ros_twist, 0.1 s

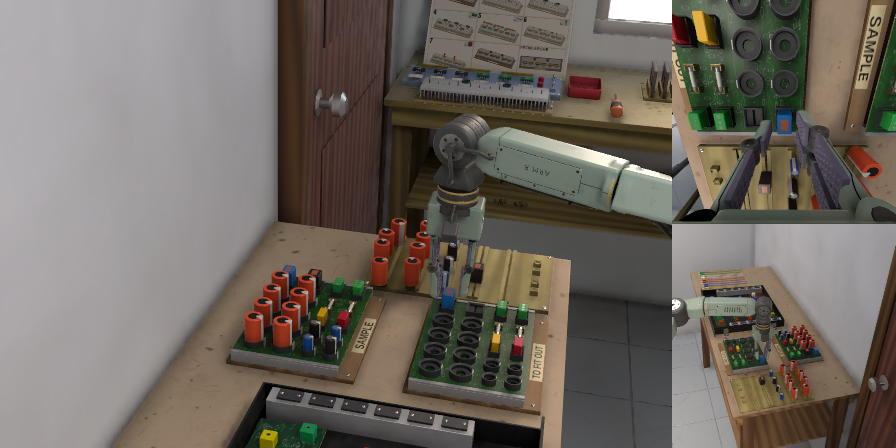R 773 -183 62, -1 -1 -100, 77 -64 0, 31. Base. Camera 1544 939 809, -40 -81 -43, -90 44 3

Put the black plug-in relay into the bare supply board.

twist: {linear: {x: -0.144, y: -0.105, z: 0.031}, angular: {x: 0.00, y: 0.00, z: 0.00}}
gripper: {position: 0.031}
cmd_vel: {linear: {x: 0.000, y: 0.000}, angular: {z: 0.00}}
